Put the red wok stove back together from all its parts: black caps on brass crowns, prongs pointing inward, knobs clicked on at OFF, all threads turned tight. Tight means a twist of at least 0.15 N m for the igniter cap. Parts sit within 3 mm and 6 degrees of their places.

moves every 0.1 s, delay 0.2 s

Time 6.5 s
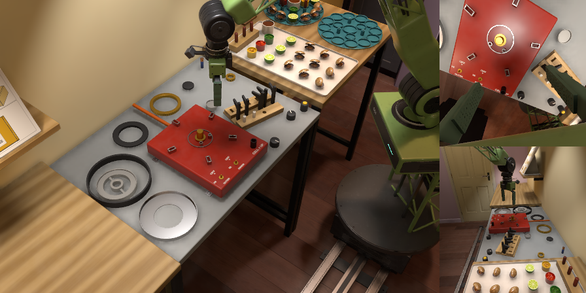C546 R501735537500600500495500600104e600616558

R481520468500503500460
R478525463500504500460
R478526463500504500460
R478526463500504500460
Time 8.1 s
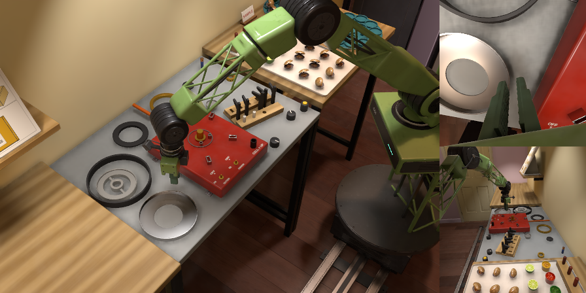C546 R470783483501600500513500599014e560660522

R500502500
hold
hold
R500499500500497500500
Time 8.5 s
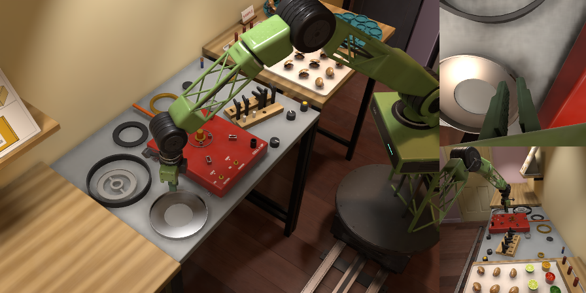C546 R469788482500600500514500599014e558663521

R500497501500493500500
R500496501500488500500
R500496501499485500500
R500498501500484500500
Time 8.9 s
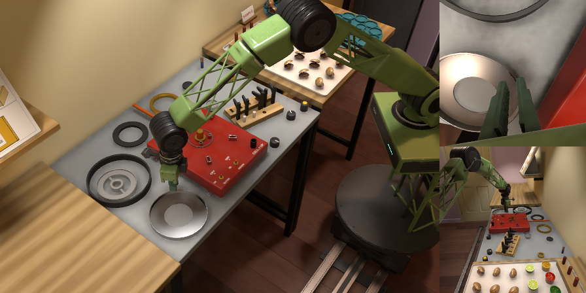C546 R469787482500600500509500600014e558662521

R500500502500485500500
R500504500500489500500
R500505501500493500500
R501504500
